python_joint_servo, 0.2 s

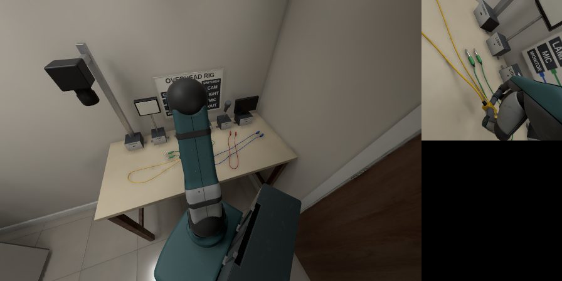R joints 45 24 133 -11 -28, 370 -314 924, -21 -19 -96, 91 -39 -12, 0, tips 18 35 106, 19 56 109, 6 44 63. Torso joints 677. Base. Head -59 47. Camera -18 104 1629, 36 -59 -73, -86 -52 0
arm.servo_j([0.787, 0.425, 2.322, -0.184, -0.485])
arm.gripper.move(0.000)
arm.move_thumb(0.018, 0.035, 0.106)
arm.move_index(0.019, 0.056, 0.109)
arm.move_middle(0.006, 0.044, 0.063)
torso.move(0.677)
base.move(0.000, 0.000, 0.000)
head.move(-1.027, 0.814)

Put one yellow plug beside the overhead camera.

arm.servo_j([0.681, 0.411, 2.296, -0.088, -0.536])
arm.move_thumb(0.020, 0.054, 0.095)
arm.move_index(0.023, 0.038, 0.096)
